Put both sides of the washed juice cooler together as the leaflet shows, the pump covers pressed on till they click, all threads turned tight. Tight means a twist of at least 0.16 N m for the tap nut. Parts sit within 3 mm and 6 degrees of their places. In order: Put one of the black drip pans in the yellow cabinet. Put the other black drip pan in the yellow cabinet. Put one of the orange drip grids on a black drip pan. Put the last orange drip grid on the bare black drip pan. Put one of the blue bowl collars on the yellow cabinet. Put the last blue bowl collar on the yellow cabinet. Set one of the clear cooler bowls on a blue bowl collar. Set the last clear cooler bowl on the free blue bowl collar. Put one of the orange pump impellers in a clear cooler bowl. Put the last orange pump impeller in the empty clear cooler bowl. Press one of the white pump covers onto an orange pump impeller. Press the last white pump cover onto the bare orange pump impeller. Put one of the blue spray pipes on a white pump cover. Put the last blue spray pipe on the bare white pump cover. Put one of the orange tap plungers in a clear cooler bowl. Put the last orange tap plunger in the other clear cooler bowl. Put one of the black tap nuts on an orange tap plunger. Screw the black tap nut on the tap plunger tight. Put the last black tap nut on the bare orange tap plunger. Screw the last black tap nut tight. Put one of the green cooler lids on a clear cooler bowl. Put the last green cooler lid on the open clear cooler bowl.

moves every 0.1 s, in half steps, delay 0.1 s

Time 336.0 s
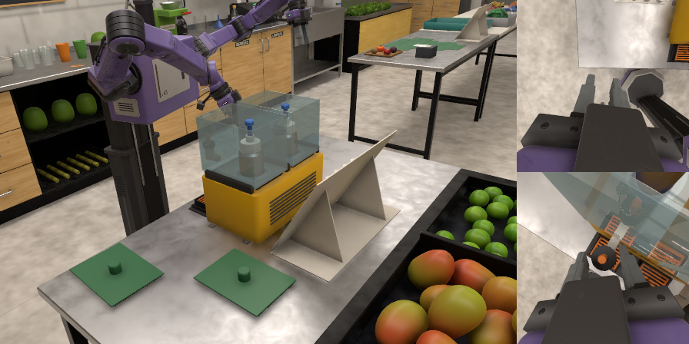C527 R486627583550587501501500400047e417537524 L548577679519596478424500435025e482567738

R500502497499584502463e544450596
R500502497499606502500
R498502496500618500500e550450638
R498502496498624499500
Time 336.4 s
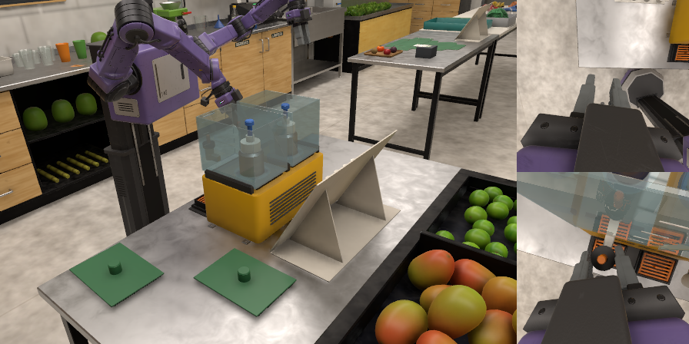C527 R486627583545587480459500409037e424529540 L548577679519596478424500435025e482567738

R497502495498628499500e541476639
R495502496498626499500
R497502497498610499500e531504598
R497502497498588499500
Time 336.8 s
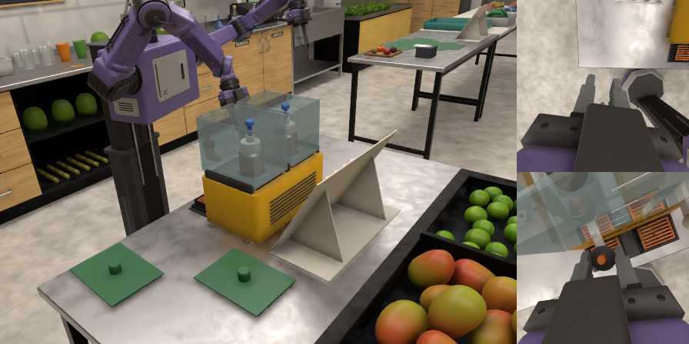C527 R486627582522587456411500455037e430526560 L548578679519596478424500435025e482567738

R498502499498556499500
R498502499500530500500
hold
hold
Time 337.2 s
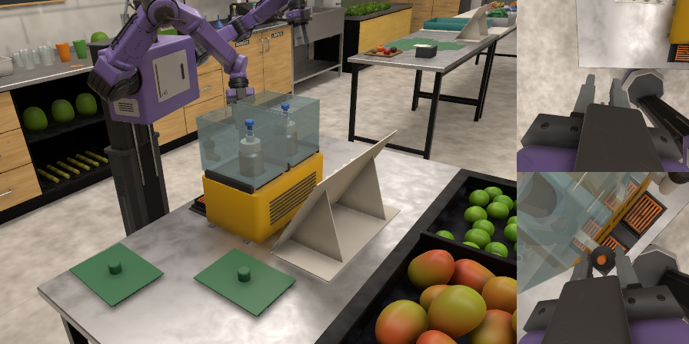C527 R485627582508587451401500485037e432527566 L548577679519596478424500435025e482567738

hold
hold
R501500498499476502512
R501500498500450500500e489496461
R503500500500416500500
